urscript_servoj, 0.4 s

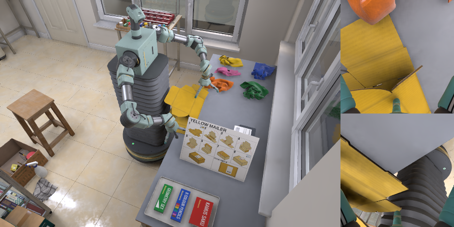R joints 62 60 -103 107 88 -49 -131, 380 -252 731, 5 35 -93, -97 -20 -12, 142, tips 0 -109 127, 95 55 129, -95 55 129. L joints 64 37 -86 98 95 -98 -79, 475 188 782, 3 2 -100, 99 15 3, 142, tips 0 109 127, 95 -55 129, -96 -58 127. Torso joints 384. Base. Camera 752 -1170 2036, -27 61 -75, 93 37 -3
servoj([1.0757, 1.0426, -1.8005, 1.8742, 1.5346, -0.8475, -2.2950]) # right
rq_move(0) # right
set_thumb([0.000, -0.109, 0.127]) # right
set_index([0.095, 0.055, 0.129]) # right
set_middle([-0.095, 0.055, 0.129]) # right
servoj([1.1098, 0.6429, -1.5033, 1.7137, 1.6619, -1.7103, -1.3753]) # left
rq_move(0) # left
set_thumb([0.000, 0.109, 0.127]) # left
set_index([0.095, -0.055, 0.129]) # left
set_middle([-0.096, -0.058, 0.127]) # left
set_torso([0.384])
set_base([0.000, 0.000, 0.0000])

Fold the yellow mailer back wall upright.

servoj([1.0904, 1.0037, -1.8227, 1.8160, 1.6488, -0.9027, -2.3287]) # right
set_thumb([0.000, -0.102, 0.132]) # right
set_middle([-0.096, 0.055, 0.129]) # right
servoj([1.1137, 0.5859, -1.5727, 1.6904, 1.6018, -1.7840, -1.2553]) # left
set_middle([-0.089, -0.043, 0.134]) # left
set_torso([0.383])
set_base([0.000, 0.000, 0.0002])
